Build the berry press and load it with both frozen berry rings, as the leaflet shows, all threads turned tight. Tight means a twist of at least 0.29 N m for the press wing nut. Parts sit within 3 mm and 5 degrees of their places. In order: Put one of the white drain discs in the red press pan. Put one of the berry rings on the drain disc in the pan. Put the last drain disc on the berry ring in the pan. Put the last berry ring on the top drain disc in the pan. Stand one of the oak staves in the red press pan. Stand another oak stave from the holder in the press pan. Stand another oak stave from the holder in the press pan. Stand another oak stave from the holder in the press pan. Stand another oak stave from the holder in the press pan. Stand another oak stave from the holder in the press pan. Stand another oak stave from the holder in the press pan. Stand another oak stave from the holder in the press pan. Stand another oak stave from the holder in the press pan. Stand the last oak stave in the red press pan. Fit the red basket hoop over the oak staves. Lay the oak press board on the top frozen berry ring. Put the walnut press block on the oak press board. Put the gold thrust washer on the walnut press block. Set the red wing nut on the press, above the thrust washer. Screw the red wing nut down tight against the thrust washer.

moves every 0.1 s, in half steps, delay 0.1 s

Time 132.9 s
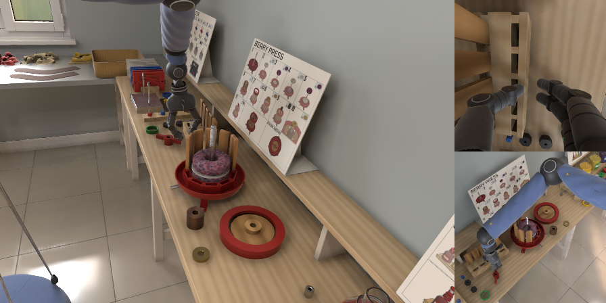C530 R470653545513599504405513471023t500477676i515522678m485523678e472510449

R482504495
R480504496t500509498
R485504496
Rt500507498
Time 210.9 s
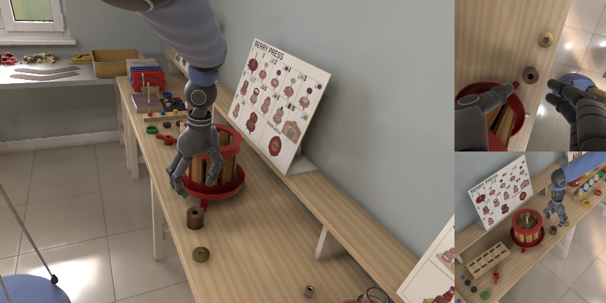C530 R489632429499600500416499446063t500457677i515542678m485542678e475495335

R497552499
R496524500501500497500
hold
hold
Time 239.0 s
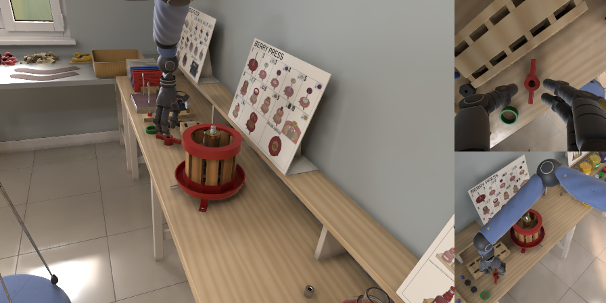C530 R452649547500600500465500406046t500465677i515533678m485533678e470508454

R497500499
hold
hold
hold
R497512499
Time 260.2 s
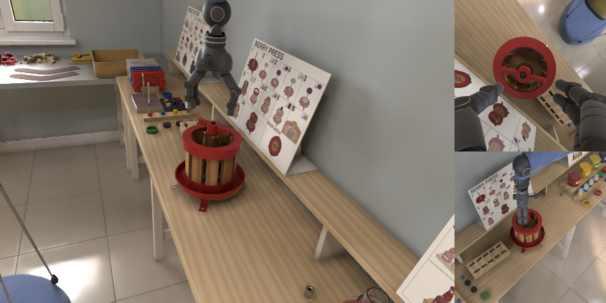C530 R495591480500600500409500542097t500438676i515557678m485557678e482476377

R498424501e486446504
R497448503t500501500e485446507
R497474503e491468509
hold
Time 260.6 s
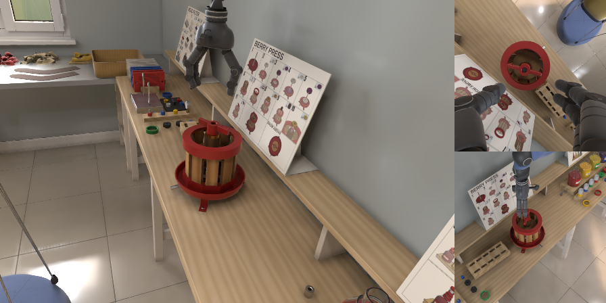C530 R495577481500600500409500542094t500441677i515557678m485557678e479464376

hold
hold
hold
R496496500
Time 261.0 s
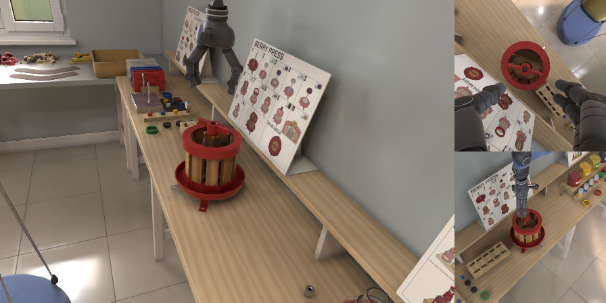C530 R496577481500600500409500542094t500441677i515557678m485557678e479462377

hold
hold
hold
hold
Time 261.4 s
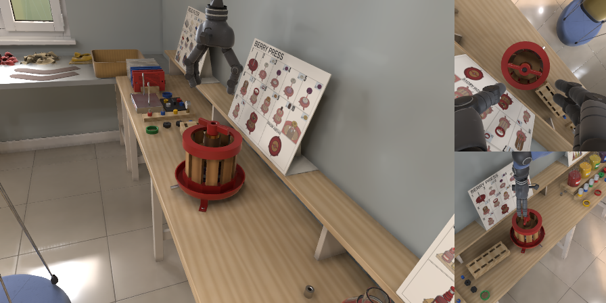C530 R495577481500600500409500542094t500441677i515557678m485557678e479462376

hold
hold
hold
hold
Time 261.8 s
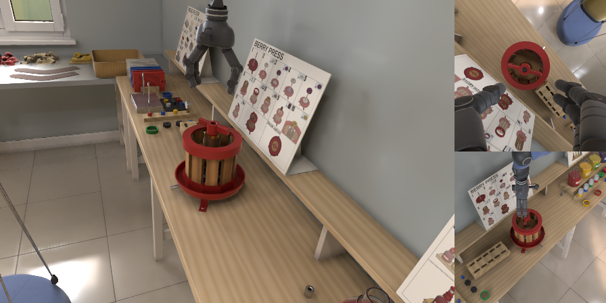C530 R495577481500600500409500542094t500441677i515557678m485557678e479462376

done
